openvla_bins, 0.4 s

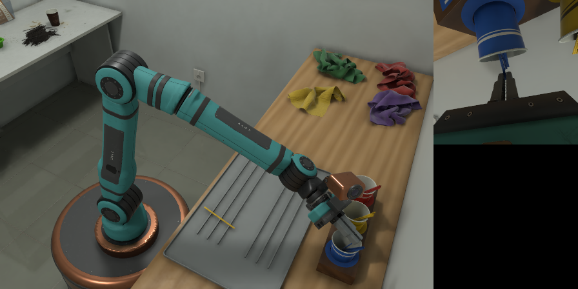R 359 242 973, 61 73 -30, 76 -43 48, 5. Camera 977, 0 -74 -67

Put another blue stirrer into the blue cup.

127 128 129 128 128 128 16
